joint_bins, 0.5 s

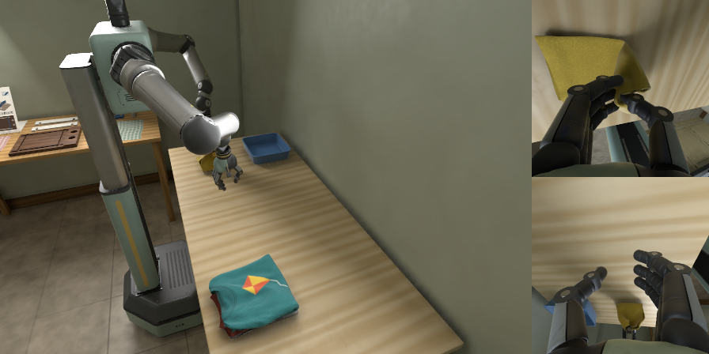R joints 55 66 -89 130 -61 -32 -37, 337 -236 154, 11 14 -98, -99 1 -11, 39, tips 0 -29 145, 23 27 147, 0 27 147, -23 28 147. L joints 76 48 -124 121 -37 -22 -121, 333 142 110, 0 -30 -95, 1 -95 30, 3, tips 0 9 143, 23 -5 144, 0 -12 146, -23 -7 145. Torso joints 919. Base. Camera 128 -1261 897, 28 77 -57, 94 -34 0

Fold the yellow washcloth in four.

128 128 128 128 128 128 128 79 128 128 128 128 128 128 128 128 128 128 128 128 99 167 133 102 177 183 60 0 128 128 128 128 128 128 128 128 128 128 128 128 128 128 128 128
